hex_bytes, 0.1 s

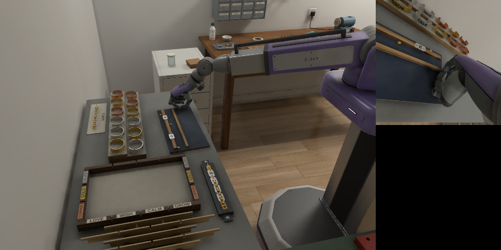R -43 647 1077, 0 100 0, -100 0 10, 0, tips 17 38 104, 19 55 103, 7 35 85, -8 31 77, -18 32 68. Base. Camera 652, -1 56 83, 100 1 0

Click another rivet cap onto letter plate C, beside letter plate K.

8008037EB800800800FFF8008008008008008008017FA7EE8017FE7E8800800800800800800
